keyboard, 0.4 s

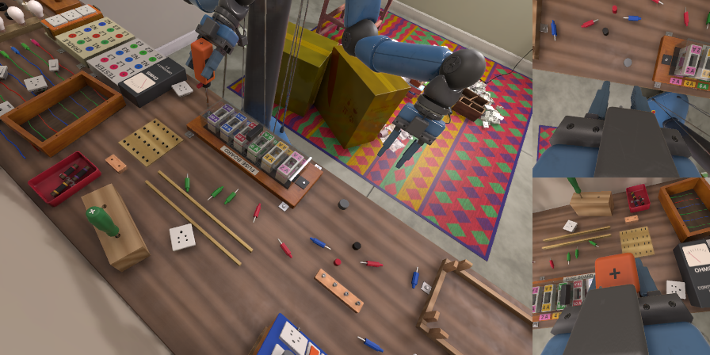R -127 472 623, -47 65 -59, -78 0 62, 46. L 368 499 392, -26 91 -33, -78 0 63, 40. Base. Camera 1529, 9 85 53, 99 -11 0

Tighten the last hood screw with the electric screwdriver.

R> f10 e1 x10
